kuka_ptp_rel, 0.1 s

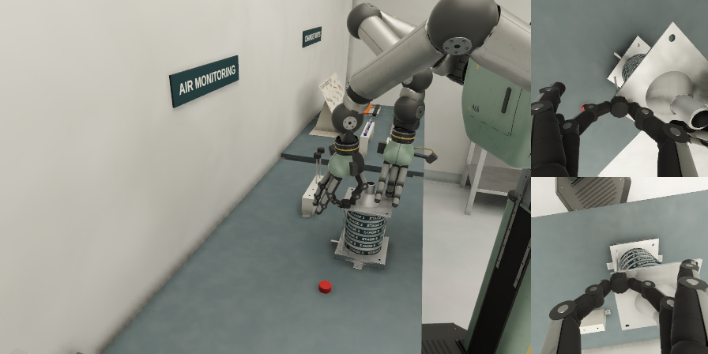R joints 113 13 -111 134 -64 2 145, 340 -33 191, 7 3 -100, 45 89 6, 20, tips 0 -19 144, 23 85 142, 0 18 147, -23 86 142. L joints 119 8 -128 103 -49 26 -168, 482 26 190, -8 -4 -100, -98 -16 9, 19, tips 0 20 145, 23 -78 145, 0 -17 146, -23 -84 143. Torso joints 780. Base. Camera 721 896 681, -2 -90 -43, -100 3 -1

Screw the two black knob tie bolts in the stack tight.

R: PTP_REL {A1 0.11, A2 -0.05, A3 -0.11, A4 -0.18, A5 0.11, A6 0.20, A7 -3.50}
R: GRIP(7.2)
R: SET_thumb({thumb_x 0.0, thumb_y -4.0, thumb_z 1.0})
R: SET_middle({middle_x 0.0, middle_y 7.6, middle_z 2.5})
L: PTP_REL {A1 -0.37, A2 0.26, A3 0.52, A4 -0.10, A5 -0.69, A6 -0.19, A7 3.05}
L: GRIP(6.6)
L: SET_thumb({thumb_x 0.0, thumb_y 5.1, thumb_z 1.6})
L: SET_middle({middle_x 0.0, middle_y -7.0, middle_z 2.0})
